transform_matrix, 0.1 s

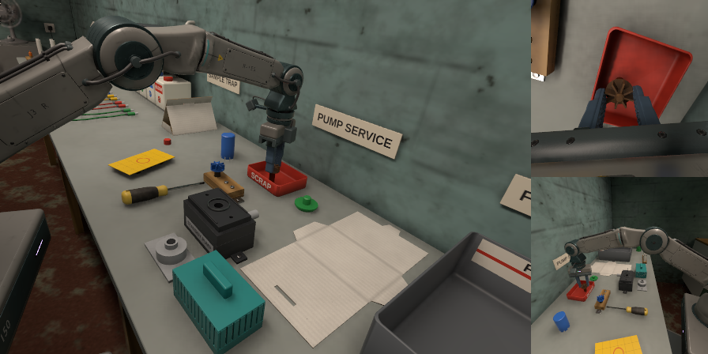R 710 187 59, 0 0 -100, 76 65 0, 34. Base. Camera 403 -480 400, 35 82 -46, 93 -35 10
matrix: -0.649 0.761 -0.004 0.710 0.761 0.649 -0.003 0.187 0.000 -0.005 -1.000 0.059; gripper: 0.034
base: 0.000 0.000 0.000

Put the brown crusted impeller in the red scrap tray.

matrix: -0.649 0.761 -0.001 0.711 0.761 0.649 -0.002 0.187 -0.001 -0.002 -1.000 0.055; gripper: 0.028
